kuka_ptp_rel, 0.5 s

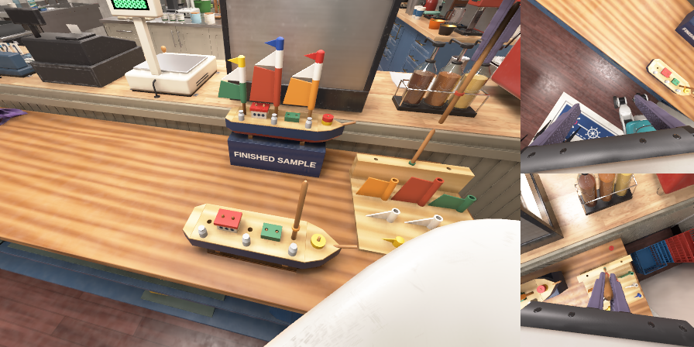R joints 154 72 -120 48 -111 115 -143, 316 -740 408, 5 -22 -98, -97 -26 1, 11. L joints 151 30 -123 64 134 -115 29, 433 270 517, 0 0 -100, 0 -100 0, 128. Torso joints 363. Base. Head -32 44. Camera 139 -44 546, 61 -38 -69, -53 -85 0

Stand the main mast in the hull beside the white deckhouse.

R: PTP_REL {A1 -7.34, A2 -3.38, A3 1.31, A4 15.54, A5 12.39, A6 -0.47, A7 22.39}
R: GRIP(0.0)
L: PTP_REL {A1 0.09, A2 0.08, A3 0.01, A4 0.18, A5 0.02, A6 0.03, A7 0.09}
